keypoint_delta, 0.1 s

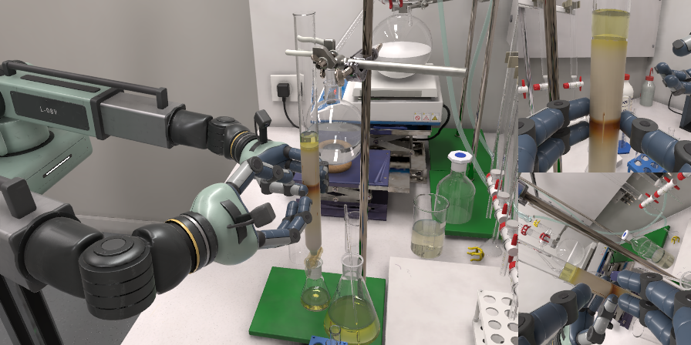R 11 313 511, 67 14 73, 33 83 -46, 22, tips 0 -20 146, 12 19 147, -12 19 147. L 43 362 610, 57 0 -82, -82 0 -57, 21, tips 0 19 145, 12 -19 146, -12 -19 146. Camera 607, -4 48 88, 100 9 0

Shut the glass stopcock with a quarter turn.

R497539508479531513508503491t500500500i500500500m500500500 L500500500512500508488500492t500490497i500508498m500508498
